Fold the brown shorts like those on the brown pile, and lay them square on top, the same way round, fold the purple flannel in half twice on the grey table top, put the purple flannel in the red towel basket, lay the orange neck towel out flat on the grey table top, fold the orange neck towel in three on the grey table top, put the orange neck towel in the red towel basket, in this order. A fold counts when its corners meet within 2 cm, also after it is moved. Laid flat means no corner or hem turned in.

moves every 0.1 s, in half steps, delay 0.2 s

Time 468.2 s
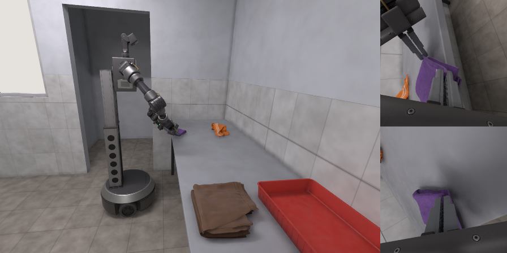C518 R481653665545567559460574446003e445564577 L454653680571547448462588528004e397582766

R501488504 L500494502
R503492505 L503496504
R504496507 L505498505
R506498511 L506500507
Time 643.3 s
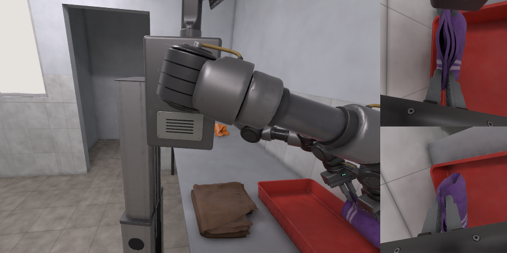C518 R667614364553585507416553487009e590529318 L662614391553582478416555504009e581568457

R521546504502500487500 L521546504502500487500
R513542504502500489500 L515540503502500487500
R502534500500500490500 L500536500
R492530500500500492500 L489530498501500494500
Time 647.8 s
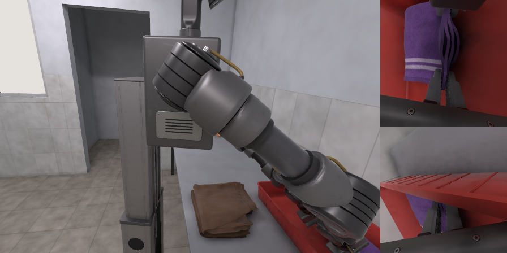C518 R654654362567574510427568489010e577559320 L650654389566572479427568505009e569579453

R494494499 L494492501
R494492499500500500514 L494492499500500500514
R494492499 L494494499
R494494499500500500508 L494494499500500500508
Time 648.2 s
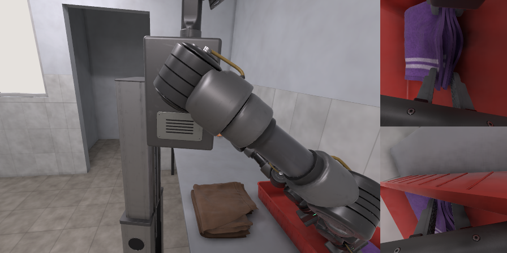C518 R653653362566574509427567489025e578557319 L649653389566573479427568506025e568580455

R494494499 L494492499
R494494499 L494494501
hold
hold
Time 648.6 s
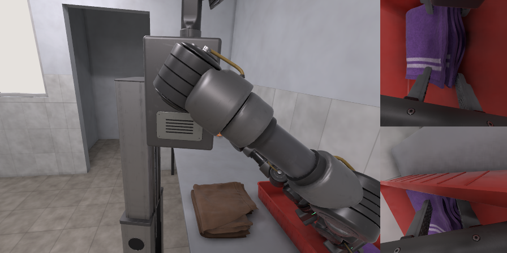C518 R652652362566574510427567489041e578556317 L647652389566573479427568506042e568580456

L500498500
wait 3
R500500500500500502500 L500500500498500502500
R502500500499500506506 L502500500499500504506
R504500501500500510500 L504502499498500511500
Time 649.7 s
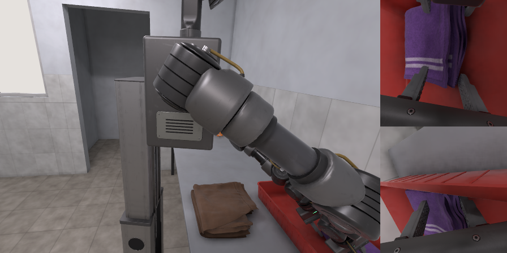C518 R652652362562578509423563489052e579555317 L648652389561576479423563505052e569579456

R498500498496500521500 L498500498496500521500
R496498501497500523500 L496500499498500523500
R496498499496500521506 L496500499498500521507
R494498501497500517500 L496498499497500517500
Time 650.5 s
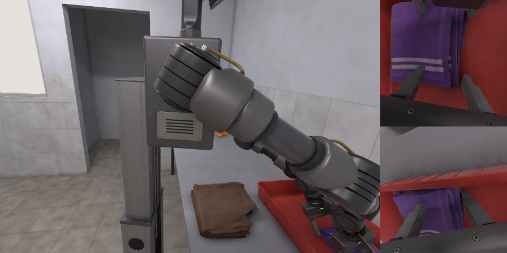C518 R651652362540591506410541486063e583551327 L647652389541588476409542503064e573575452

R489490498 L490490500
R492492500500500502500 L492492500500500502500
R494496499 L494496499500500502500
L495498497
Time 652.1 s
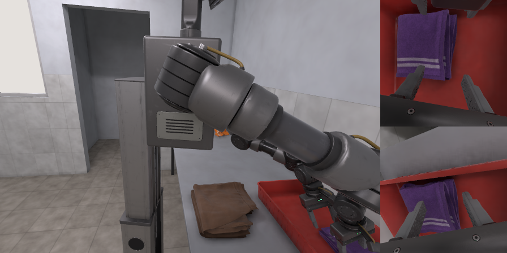C518 R645640361538593506408538486063e585543316 L640640387538589475408539503064e571578457

R480460502 L482458504499500496500
R486470503 L486470503
R490482502 L491482504
R496492503500500500500
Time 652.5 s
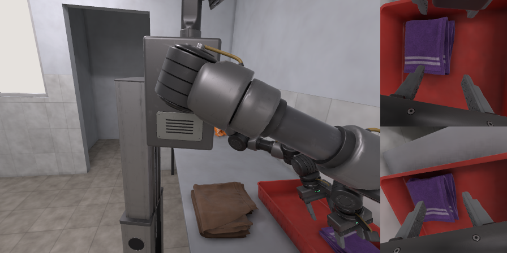C518 R640631361540592506409540486063e585538309 L636631388540588475409542503064e568580459

hold
R500500500
hold
hold
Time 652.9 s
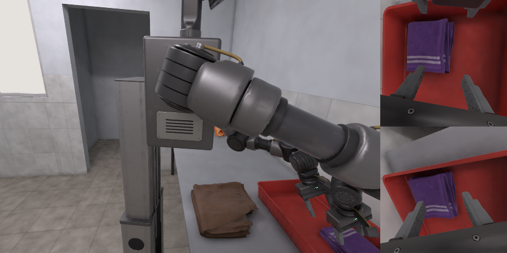C518 R639628361540591506410540486063e585537308 L635628388540588475409542503064e567581459

hold
R498496500500500498500 L501496504502502498500
R494494499499500496496 L502494510503502493496
R489488496501500494500 L504488522505506487500
R484482493502498491492 L505482534506508480492
R478476494502498489500 L507476544507512476500
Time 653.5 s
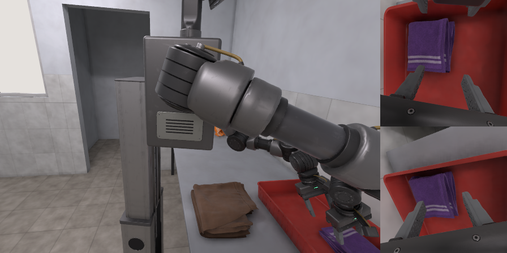C518 R639628361541591506410541486063e585537307 L635628389542588476410544504064e567581460

R476472495502498487496 L508474547509514474496
R474472493501498485500 L510472549509514472500
R476472491503498485496 L508472549509514472496
R476472493504498487500 L508472549508514470500
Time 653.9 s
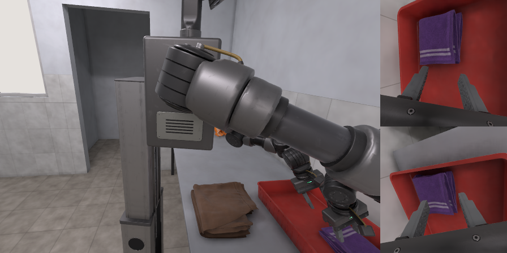C518 R635624360547588507413547486051e583536301 L637624396552582477418556513052e568580472

R476472491504500487496 L508472549509514472496
R476472493502500487500e488492470 L508472549509514472500
R474474493502498487500e488490472 L508472549509514472500
R478474494502498487500 L505476546509514474500
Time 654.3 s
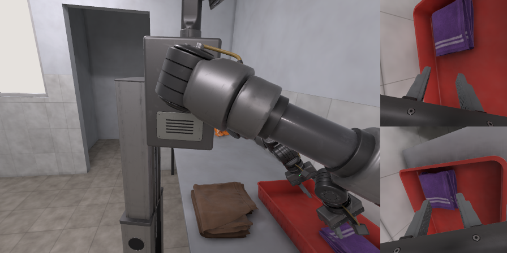C518 R631618358555583509418556486043e580535293 L638618406565572476432570523044e570574489

R480478494502498489496 L506478540507512476496
R487484495502500491500 L506482527505508483500
R491490496 L504488518504504489500
R495496497500500498500 L502494508501502494500
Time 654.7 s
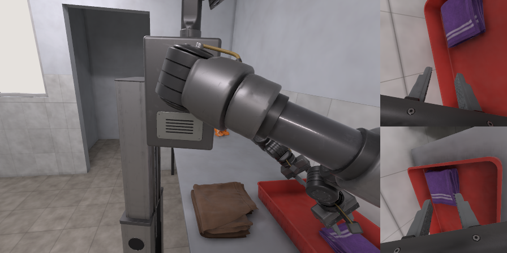C518 R626613357561578511423562486039e578533288 L639614415574561473448578533040e573566501

hold
hold
hold
hold
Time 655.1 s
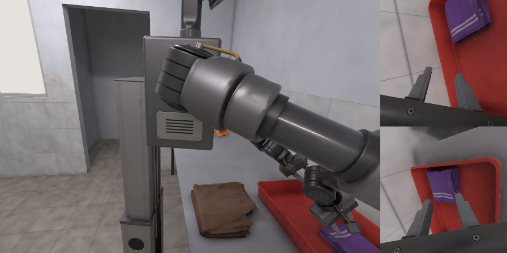C518 R625612357563577511425564486039e577533287 L640612417577557472453581535040e573565504

hold
hold
L500500498
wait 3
B500500501
B498500505
B496500512
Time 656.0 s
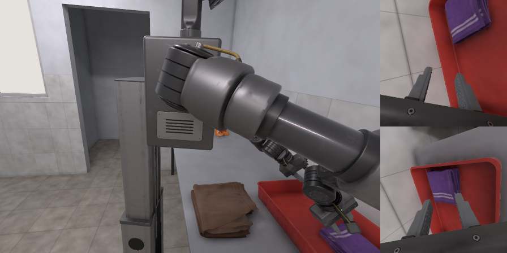C518 R625612357563577511424564486039e577533287 L640612417577557472453581535040e573565504

B494500519
B492500524
R499498504 L496500503 B490500530
L498500502 B488500536
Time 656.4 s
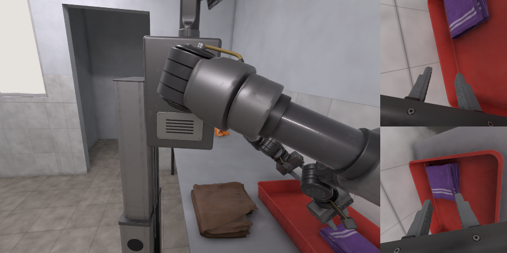C518 R625612362563577514425564483039e579533290 L637612423578557475451581533040e568565506

L498500502 B486499542
B484499547
R498500500 B483499552
L496498501 B481499556
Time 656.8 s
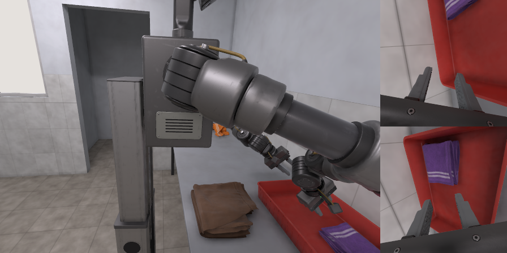C518 R623612378561577521427564475039e585533300 L629612440580557484448581528040e552565514

R498500500 B479499561
B478499566
L498498500 B477498570
B476498573
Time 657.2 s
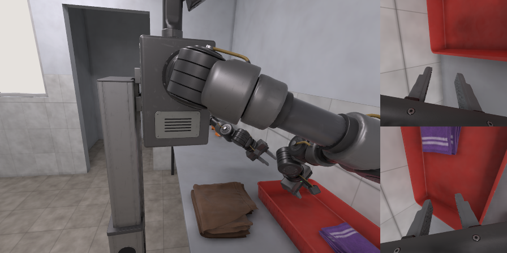C518 R617612401556577530433564463039e592534317 L611612463582557498444581518040e524565523

L498500502 B474498576
R500500500 B473498579
B472498582
R498498500 B472498584
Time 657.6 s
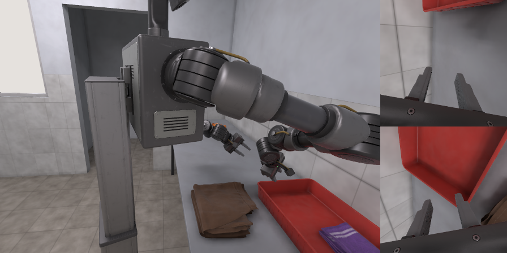C518 R603612429548577542442564449039e597534341 L584612489580557516441581506040e487565528

B472497586
B472497586
B471497586
B470497585
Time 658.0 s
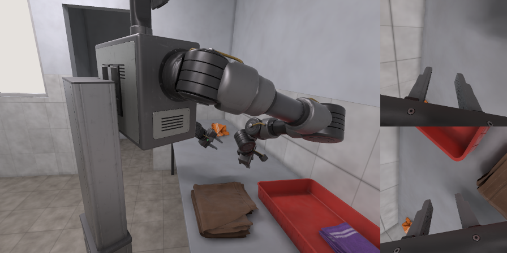C518 R580612457536577553457564436039e597534370 L547612510574557536442581491040e443565523

B471497586
B471497586
B471497585
B472497582
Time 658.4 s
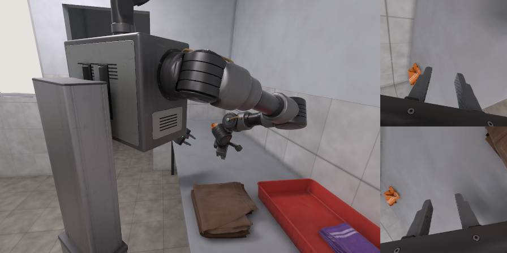C518 R550612478521577560475564427039e588534399 L504612520562557554446581476040e401565507

B472497582
B473497579
B475498575
B476498573
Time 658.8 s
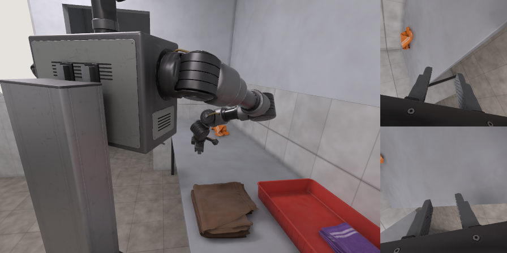C518 R516612490506577564494564423039e574534424 L462612520547557567454581464040e365565481

B477498571
B477498568
B479498563
R502500498 B480498558
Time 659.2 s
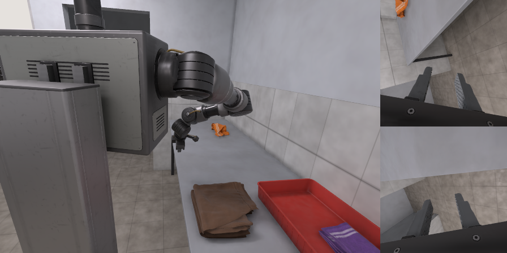C518 R486612494492577564510564424039e556534441 L427612512532557576462581455040e339565452

L502498500 B482498554
R504500499 B484498548
L504500501 B487498542
B488498538
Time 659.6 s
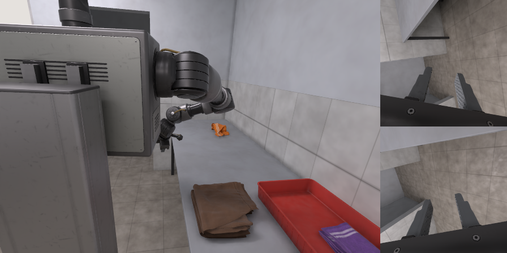C518 R462612492481577561523564427039e539534452 L401612499518557580471581449040e324565425

B490499532
B492499526
R502500500 B493499521
L502500502 B495499516
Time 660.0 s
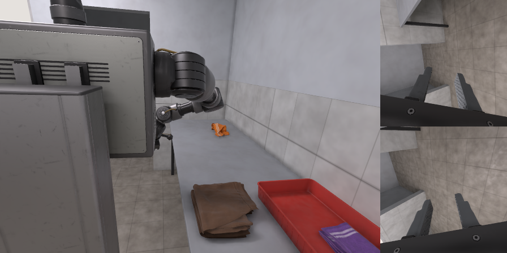C518 R448612489475577559530564429039e528534458 L387612490510557581476581446040e317565407

R504500501 L502500502 B498499508
hold
R502502502 B504499503
B508499503
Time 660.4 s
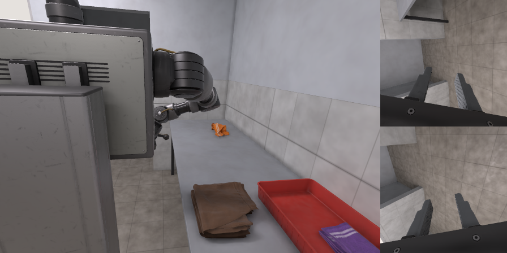C518 R444612488473577558533564431039e524534459 L382612486507557582478581445040e315565400

B512499504
B516499505
B520499506
B524499507
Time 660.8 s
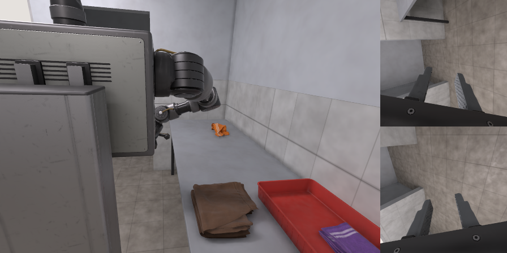C518 R445612491474577558532564430039e524534461 L383612491508557582478581446040e315565403

B528500509
B532500510
R498500502 B535500511
B539500510
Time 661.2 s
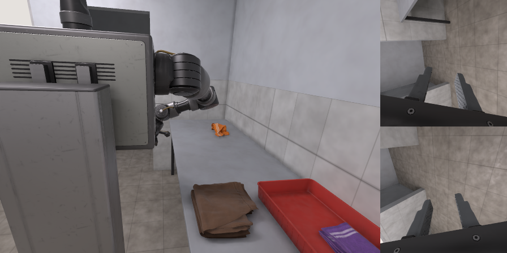C518 R444612502474577559532564430039e524534470 L382612501508557582477581446040e314565414

B543501510
B547501510
B549501508
B553502507
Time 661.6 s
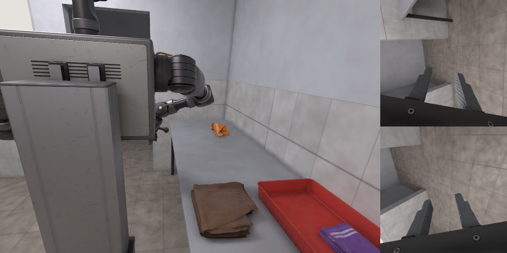C518 R440612519474577558532564430039e520534487 L378612518508557582477581446040e311565429

B556502507
B559502505
B562502502
B564502501
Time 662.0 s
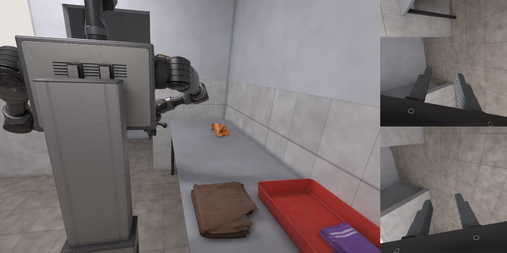C518 R435612541473577558533564431039e515534510 L373612540507557582478581445040e307565450

B567502500
B568501499
B570501498
B573501498
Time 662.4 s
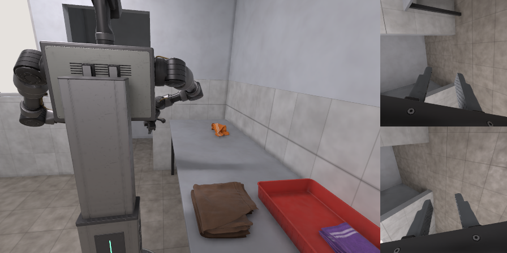C518 R429612568473577558533564431039e510534537 L367612567506557582478581445040e302565476

B575501499
B575501498
B576501498
B576501498
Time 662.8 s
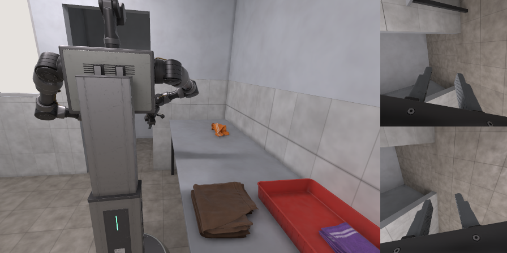C518 R423612599473577558533564431039e504534567 L361612597506557582478581445040e296565505

B576501498
B577500498
B579500498
B579500499
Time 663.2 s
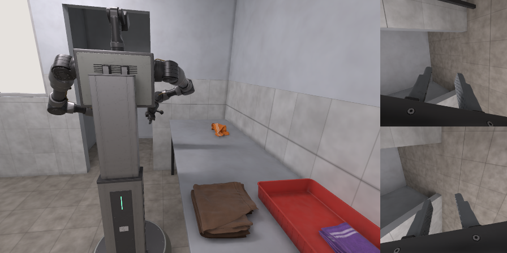C518 R417612630473577558533564431039e498534599 L355612629506557582479581445040e290565537

B577500500
B576500500
B575500500
B575500500
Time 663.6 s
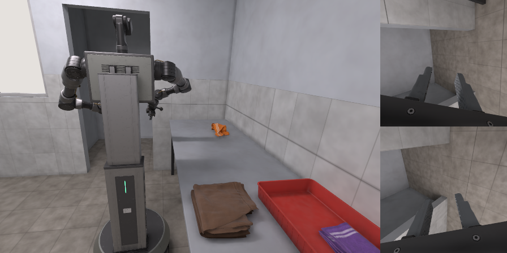C518 R411612664473577558533564431039e492534631 L350613662507557582478581445040e284565570

B574500500
B573500500
B571500500
B569500500
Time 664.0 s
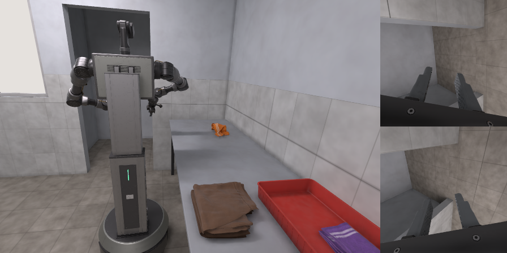C518 R406612694473577558533564431039e486533663 L344612693506557582478581445040e278565601

B567500500
B564500500
B562500500
B560500500
